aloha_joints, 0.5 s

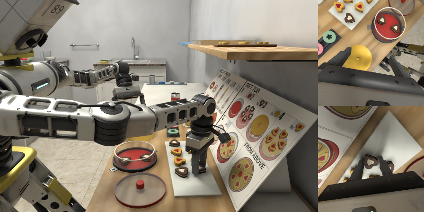R joints 79 0 -74 34 -109 90 73, 595 -61 26, 0 0 -100, -64 -77 0, 43. L joints 35 71 -27 130 -88 78 -14, 367 213 119, 23 -45 -87, -89 -45 0, 110. Torso joints 339. Base. Camera 424 -673 424, 6 95 -29, 100 -7 0
[0.615, 1.247, -0.472, 2.271, -1.543, 1.357, -0.243, 1.00, 1.384, -0.008, -1.295, 0.588, -1.901, 1.570, 1.270, 0.39, 0.339, 0.000, 0.000, 0.000]

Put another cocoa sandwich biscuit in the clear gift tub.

[0.615, 1.247, -0.472, 2.271, -1.543, 1.357, -0.243, 1.00, 1.386, -0.007, -1.295, 0.591, -1.900, 1.569, 1.273, 0.35, 0.339, 0.000, 0.000, 0.000]
